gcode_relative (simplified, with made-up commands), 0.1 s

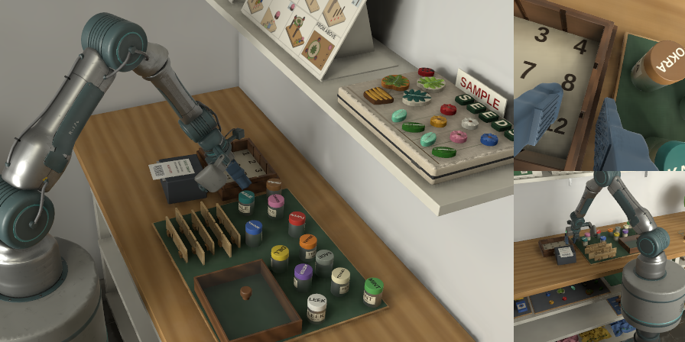R 651 -201 50, 39 -32 -86, -64 -77 -1, 36. Base. Camera -811 -1006 1201, 74 39 -56, 47 -88 1

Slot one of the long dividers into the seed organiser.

G91 G1 X-5.6 Y0.3 Z11.7 A0.7 B-0.3 C-1.5 S35.8
